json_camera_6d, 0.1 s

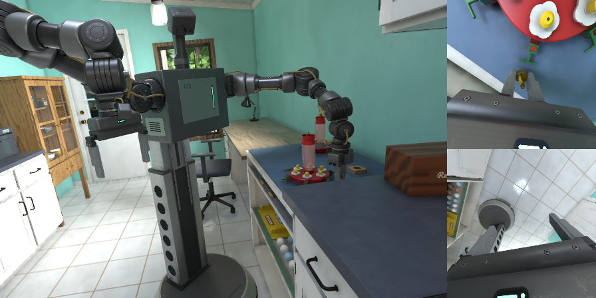R -240 37 625, 9 96 25, -63 25 -73, 110. L 470 123 1038, 10 96 25, 79 -23 57, 23. Base. Camera 481, -10 -96 -25
{"right": {"position": [-0.240, 0.037, 0.625], "rotation": [0.771, 0.090, -0.631, -0.630, 0.255, -0.733], "gripper": 0.110}, "left": {"position": [0.470, 0.123, 1.038], "rotation": [-0.606, -0.143, 0.783, 0.789, -0.232, 0.569], "gripper": 0.023}, "base": [0.000, 0.000, 0.000]}

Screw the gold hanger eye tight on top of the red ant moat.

{"right": {"position": [-0.241, 0.037, 0.626], "rotation": [0.770, 0.090, -0.631, -0.630, 0.255, -0.733], "gripper": 0.110}, "left": {"position": [0.461, 0.071, 1.032], "rotation": [-0.606, -0.144, 0.782, 0.789, -0.231, 0.569], "gripper": 0.014}, "base": [0.000, 0.000, 0.000]}
